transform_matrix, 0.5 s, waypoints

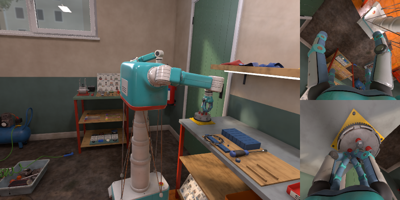R 517 -120 97, 0 1 -100, 28 96 1, 6, tips 0 -9 121, 10 0 122, 0 10 122, -11 0 122. L 299 363 330, 0 0 -100, 0 -100 0, 126, tips 0 73 123, 73 0 123, 0 -73 123, -73 0 123. Base. Camera -366 -1096 482, 36 90 -24, 93 -36 3
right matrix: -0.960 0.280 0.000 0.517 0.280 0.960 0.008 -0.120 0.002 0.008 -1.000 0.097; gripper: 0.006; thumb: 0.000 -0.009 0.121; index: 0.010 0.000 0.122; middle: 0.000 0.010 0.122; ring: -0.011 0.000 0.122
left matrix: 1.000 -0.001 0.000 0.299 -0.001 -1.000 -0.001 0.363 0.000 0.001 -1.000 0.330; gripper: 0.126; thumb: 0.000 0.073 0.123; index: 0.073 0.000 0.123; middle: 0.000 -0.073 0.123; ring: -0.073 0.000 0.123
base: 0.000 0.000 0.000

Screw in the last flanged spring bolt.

right matrix: -0.959 0.283 0.001 0.517 0.283 0.959 0.005 -0.120 0.000 0.005 -1.000 0.099; gripper: 0.005; thumb: 0.000 -0.013 0.122; index: 0.012 0.000 0.122; middle: 0.000 0.011 0.122; ring: -0.012 0.000 0.122
left matrix: 1.000 -0.001 -0.001 0.300 -0.001 -1.000 0.001 0.363 -0.001 -0.001 -1.000 0.330
base: 0.000 0.000 -0.001
